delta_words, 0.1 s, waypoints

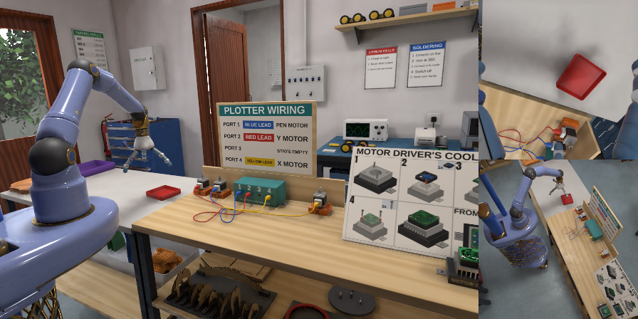R -440 344 1337, 1 100 0, 61 -1 79, 142, tips 0 -108 127, 95 55 129, -94 55 130. Base. Camera 485, -1 24 97, 100 6 0

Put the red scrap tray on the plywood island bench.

R right 15 down 25 away 26t500499500i500501500m499501499 B500500500
